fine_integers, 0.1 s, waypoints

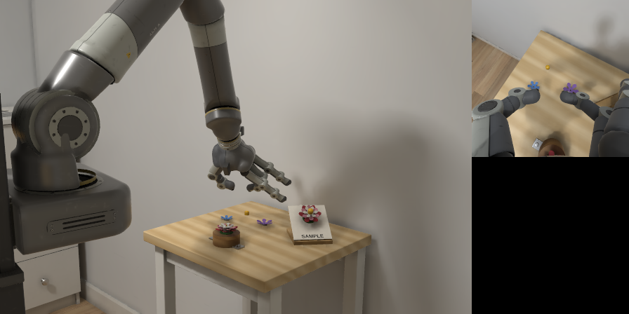R 646 256 104, 45 32 -84, 57 -82 0, 34, tips 0 -30 158, 30 125 157, 0 27 160, -30 124 157. Base. Camera -235 -923 500, 58 79 -20, 81 -59 0
64650,25580,10376,-27210,-8559,-8098,3401,0,-3013,15792,3034,12472,15676,0,2719,16007,-3034,12437,15726,0,0,0

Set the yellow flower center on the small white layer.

66345,27022,10157,-27028,-8903,-8132,3473,0,-3001,15797,3034,12429,15722,0,2766,16004,-3034,12465,15700,20,0,1
